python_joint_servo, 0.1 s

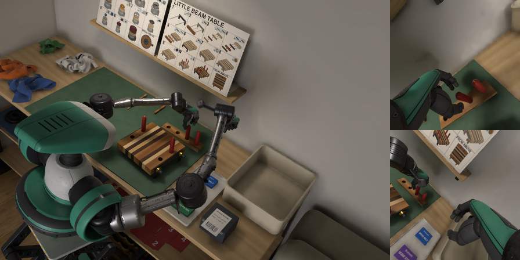R joints 121 32 -90 65 96 -72 10, 658 -134 1139, 0 0 -100, 90 43 0, 26, tips 15 26 125, 24 68 126, 7 67 125, -10 40 66, -21 39 60. L joints 94 19 -78 54 54 -69 48, 732 128 940, 0 -1 -100, -99 -17 0, 40, tips 15 -20 124, 24 -75 125, 6 -74 125, -10 -40 66, -21 -39 59. Torso joints 215. Base. Camera -320 -886 2232, 55 50 -67, 76 -64 14
right.servo_j([2.107, 0.551, -1.567, 1.138, 1.671, -1.252, 0.183])
right.gripper.move(0.026)
right.move_thumb(0.015, 0.026, 0.125)
right.move_index(0.024, 0.068, 0.126)
right.move_middle(0.007, 0.067, 0.125)
right.move_ring(-0.010, 0.040, 0.066)
right.move_little(-0.021, 0.039, 0.060)
left.servo_j([1.639, 0.330, -1.361, 0.949, 0.936, -1.207, 0.836])
left.gripper.move(0.040)
left.move_thumb(0.015, -0.020, 0.124)
left.move_index(0.024, -0.075, 0.125)
left.move_middle(0.006, -0.074, 0.125)
left.move_ring(-0.010, -0.040, 0.066)
left.move_little(-0.021, -0.039, 0.059)
torso.move(0.215)
base.move(0.000, 0.000, 0.000)

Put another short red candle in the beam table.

right.move_middle(0.007, 0.068, 0.125)
right.move_ring(-0.010, 0.040, 0.065)
left.servo_j([1.605, 0.328, -1.367, 0.946, 0.915, -1.176, 0.850])
left.move_thumb(0.015, -0.019, 0.124)
